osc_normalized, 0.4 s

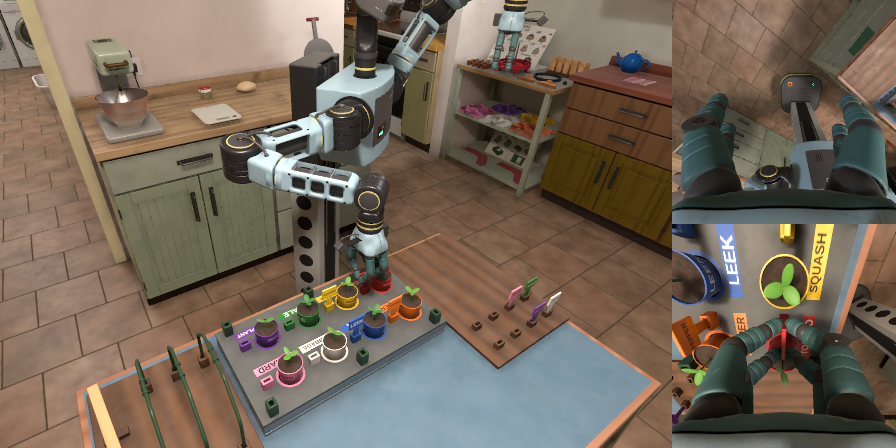R 222 -459 99, 0 0 -100, -84 54 0, 0, tips 19 -7 132, 19 8 132, -19 6 131, -19 -9 131. L 415 186 464, 0 0 -100, 0 -100 0, 112, tips 19 66 131, 19 -66 131, -19 -66 131, -19 66 131. Base. Camera 422 -1180 753, -30 77 -57, 93 37 1

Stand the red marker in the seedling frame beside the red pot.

[0.003, 0.002, 0.039, 0.000, 0.000, 0.000, 0.77, 0.001, -0.094, 0.011, 0.000, 0.108, 0.021, 0.000, 0.102, 0.014, 0.000, -0.102, 0.014, 0.000, 0.000, 0.000, 0.000, 0.000, 0.000, -1.00, 0.000, 0.000, 0.000, 0.000, 0.000, 0.000, 0.000, 0.000, 0.000, 0.000, 0.000, 0.000, 0.000, 0.000, 0.000]
